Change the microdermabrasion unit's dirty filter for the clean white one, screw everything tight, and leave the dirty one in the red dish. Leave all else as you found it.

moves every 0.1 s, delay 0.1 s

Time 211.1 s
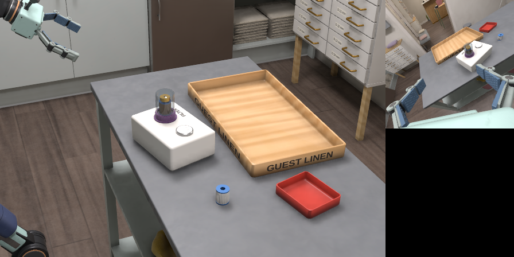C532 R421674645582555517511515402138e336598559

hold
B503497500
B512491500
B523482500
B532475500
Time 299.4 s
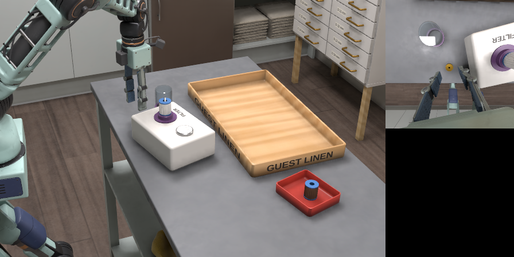C532 R460724651500600499560499420052e433615576

R499508500
R500501499
hold
hold
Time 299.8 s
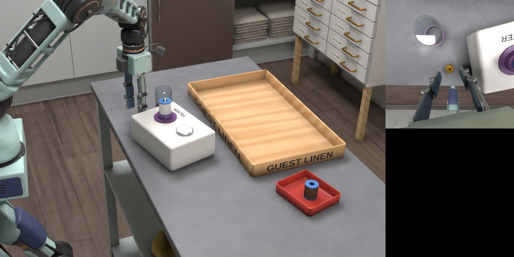C532 R459727651500600500560500420052e436617577

R501510501501500500497
R501520500
R500521500
R500516500
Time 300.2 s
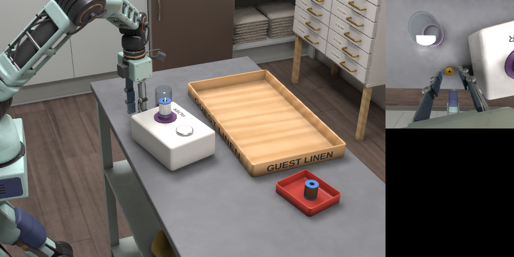C532 R460734651500600500560500420049e438619578

R500508500
R500502500
hold
R500500500
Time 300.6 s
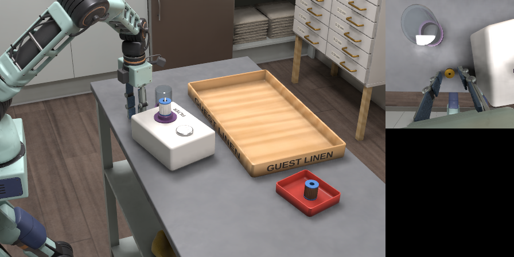C532 R459736651500600500560500420049e439620579

R500500500500501500460
R500500500500500500460
R500500500500500500460
R500500500500500500461
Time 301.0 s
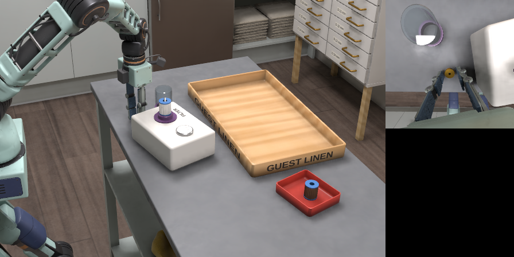C532 R459736651500600500560500420033e439620579

hold
hold
R500497500
R500484500
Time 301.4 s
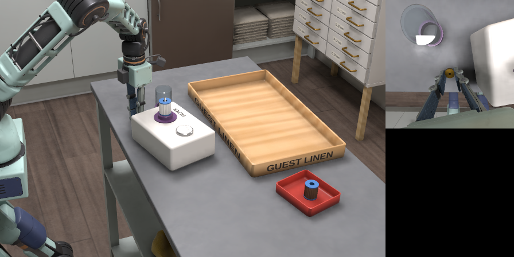C532 R459736651500600500560500420025e439620579

R500469500
R500456500500502500500
R501448500500503500500
R504446496499503500500
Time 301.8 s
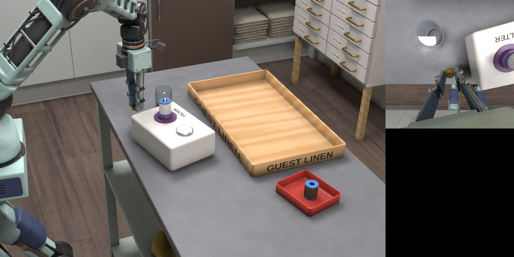C532 R460721651500600501558500419025e434615576

R509448490499503501500
R517456481500503501500
R524464471500503501500
R530477464500504501500
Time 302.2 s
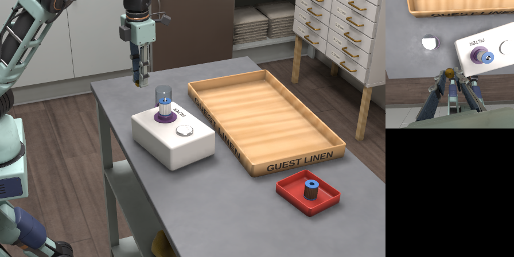C532 R465699644500600501555500416025e425608570

R533487461499504500500e500503480
R530494465499503500500
R524498471
R518505479
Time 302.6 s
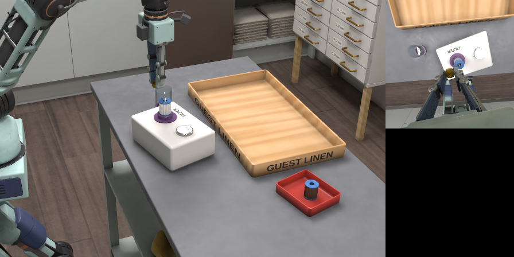C532 R478694629499600501550501414025e424609562

R511510487
R505509494
hold
hold
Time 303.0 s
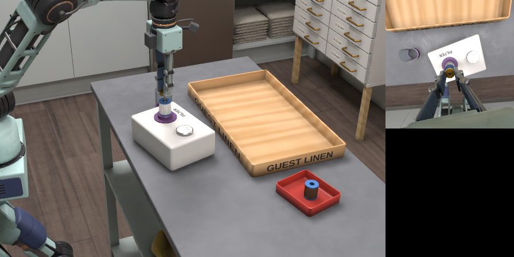C532 R482697624500600500550500414025e425610559

hold
R500503500
R500508500
R500510500
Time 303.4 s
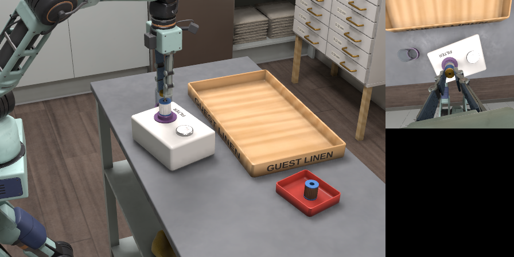C532 R482698624500600500550500414025e425611559

R499509500
R499505500
hold
hold
R499503500500524500500
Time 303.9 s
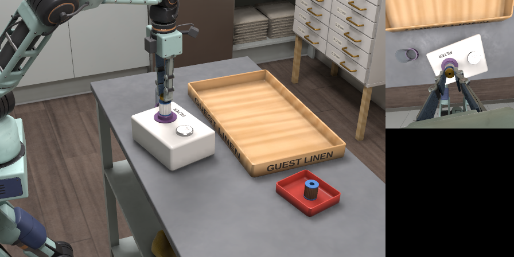C532 R482700624500600500550500414025e426611559

R499503500500547500500
R499503500499555500500
R499503500499555500500
R499503500499557500500
